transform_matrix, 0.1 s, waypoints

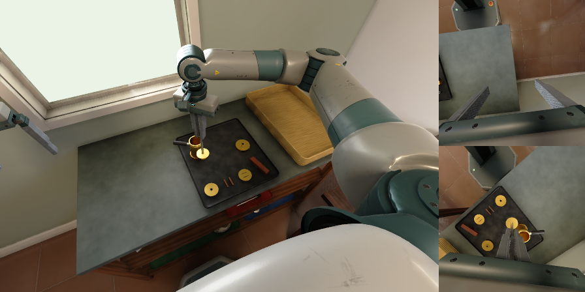R 553 -167 235, -1 0 -100, 75 67 -1, 9. L 640 335 288, 0 0 -100, 0 100 0, 128. Base. Head -26 52. Camera 125 -34 729, 56 -27 -79, -44 -90 0
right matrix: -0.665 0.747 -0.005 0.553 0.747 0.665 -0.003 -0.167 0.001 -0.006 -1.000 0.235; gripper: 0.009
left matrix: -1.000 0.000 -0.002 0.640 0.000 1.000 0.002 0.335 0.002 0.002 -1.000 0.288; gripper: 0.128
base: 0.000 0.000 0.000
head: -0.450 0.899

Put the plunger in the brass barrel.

right matrix: -0.997 0.080 0.003 0.599 0.080 0.997 -0.006 -0.167 -0.004 -0.006 -1.000 0.269; gripper: 0.000
left matrix: -1.000 0.000 -0.001 0.640 0.000 1.000 0.001 0.335 0.001 0.001 -1.000 0.288
head: -0.440 0.894
